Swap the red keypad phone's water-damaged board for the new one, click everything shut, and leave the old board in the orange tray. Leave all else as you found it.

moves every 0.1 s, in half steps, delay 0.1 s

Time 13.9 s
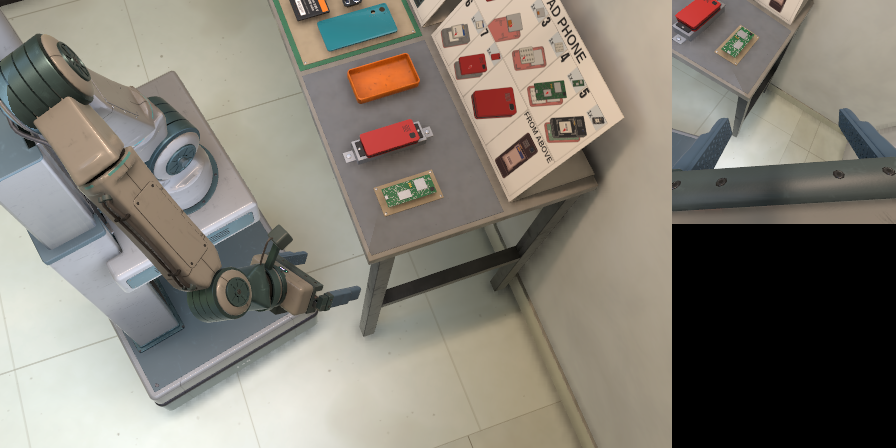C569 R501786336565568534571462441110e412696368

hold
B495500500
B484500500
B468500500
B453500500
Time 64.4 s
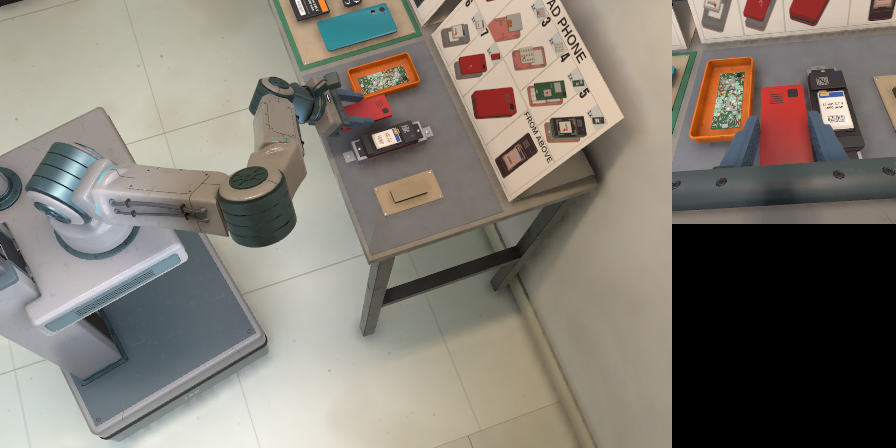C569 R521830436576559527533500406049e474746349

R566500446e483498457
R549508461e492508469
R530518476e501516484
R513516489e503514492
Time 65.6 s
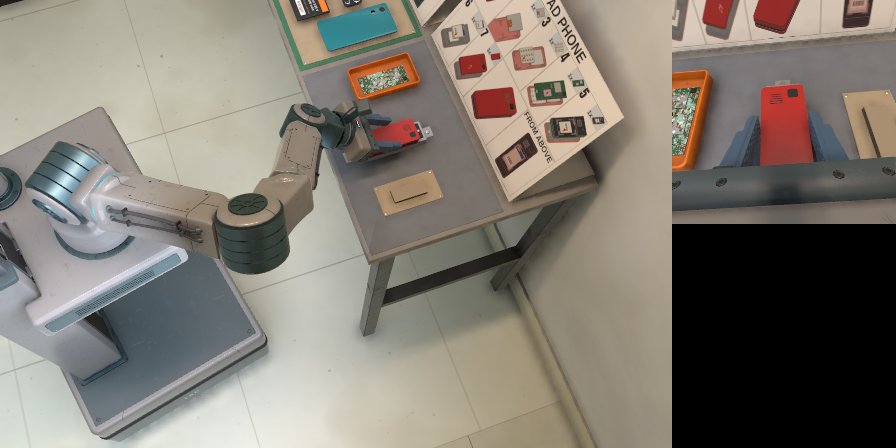C569 R533835426576559527533500406049e472749340

R502508500
R502512500498500502500
R504518500498500504500
R504524500500500506500
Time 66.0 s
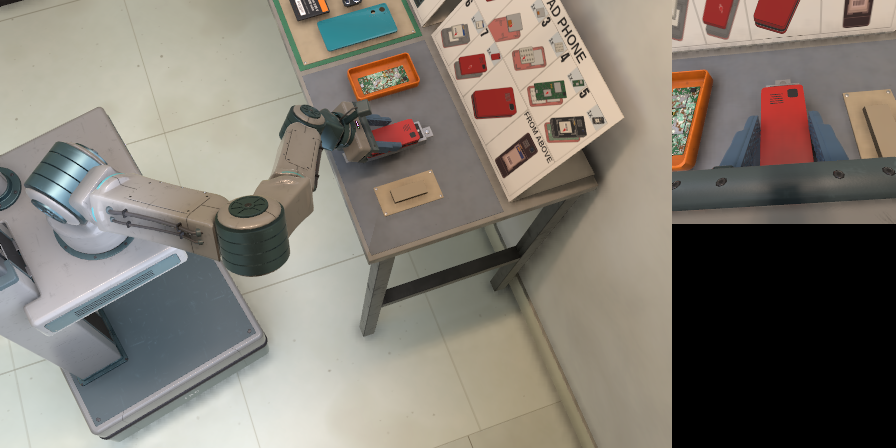C569 R533835426577559527533499406049e473750340

R506528502500500506500
R506528502
hold
hold
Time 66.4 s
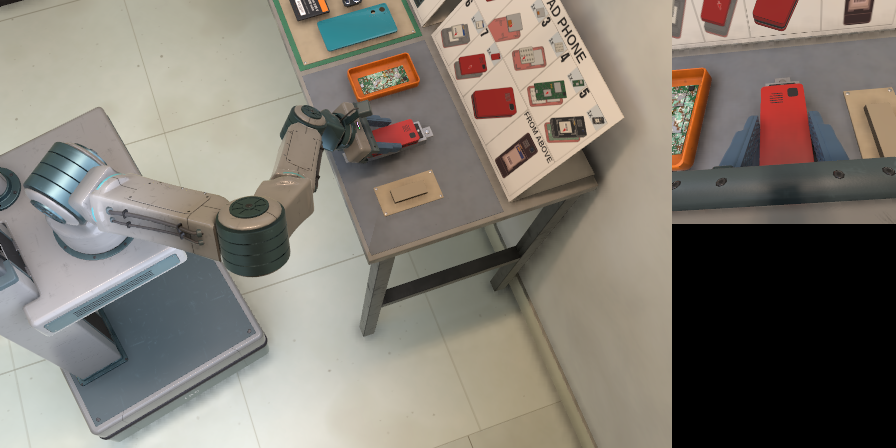C569 R533836426576559527533500406049e473751340

R504514500500500504500
R502508500500500502500
R500502500500500500500
R500498500
hold
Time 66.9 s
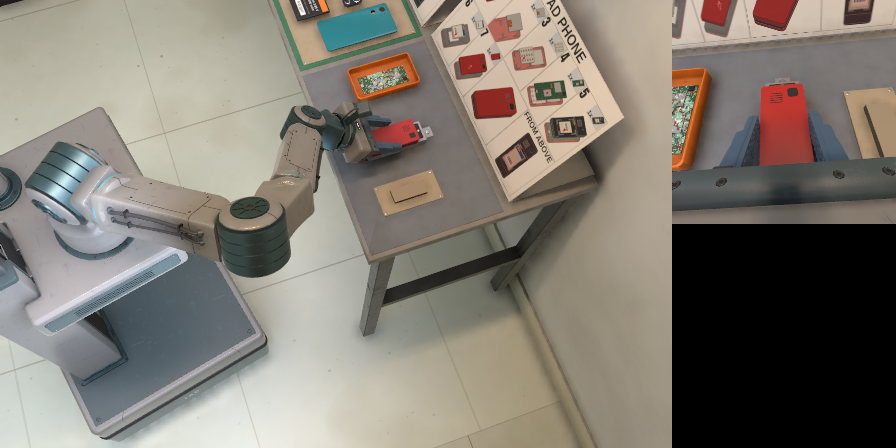C569 R533836426576559527533500406049e473751339

hold
R500498500500500500511
hold
hold
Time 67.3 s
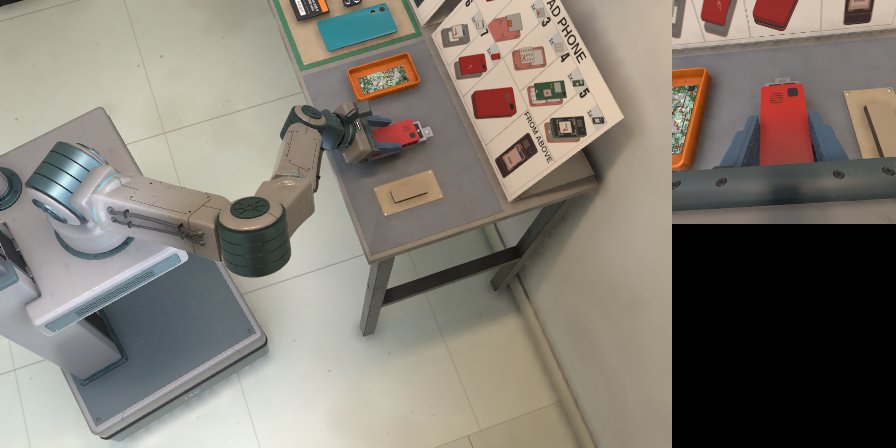C569 R533836426576559527533500406054e473750340

R500500500
R500492500
R498476500500500498500e490478501
R484462495500500498507e480464497
